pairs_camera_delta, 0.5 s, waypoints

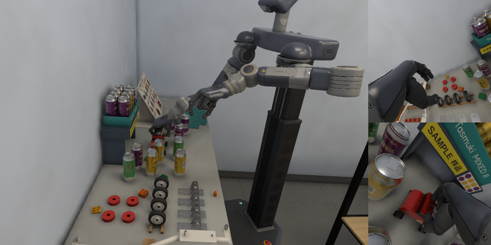R -130 77 1392, -9 82 57, -100 -9 -3, 19, tips 17 24 104, 17 72 105, 7 45 63, -10 43 56, -22 42 51. L 54 -34 980, -42 86 29, 87 29 40, 41, tips 15 -19 124, 24 -75 126, 7 -75 126, -10 -40 66, -21 -39 60. Base. Camera 1568, 6 -91 -42

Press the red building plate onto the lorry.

R: position x=-3 y=+3 z=+1 rotation rx=-0.1 ry=+0.1 rz=+0.3 grip=-15 thumb thumb_x=+0 thumb_y=+5 thumb_z=+0 index index_x=+1 index_y=-7 index_z=+0 middle middle_x=+0 middle_y=+0 middle_z=+0 ring ring_x=+0 ring_y=+0 ring_z=+0 little little_x=+0 little_y=+0 little_z=+0 | L: position x=-4 y=+1 z=+0 rotation rx=+0.0 ry=+0.1 rz=-0.1 grip=+1 thumb thumb_x=+0 thumb_y=+1 thumb_z=+0 index index_x=+0 index_y=+0 index_z=+0 middle middle_x=+0 middle_y=+0 middle_z=+0 ring ring_x=+0 ring_y=+0 ring_z=+0 little little_x=+0 little_y=+0 little_z=+0 | base forward=+0 left=+0 turn_left=+0.0
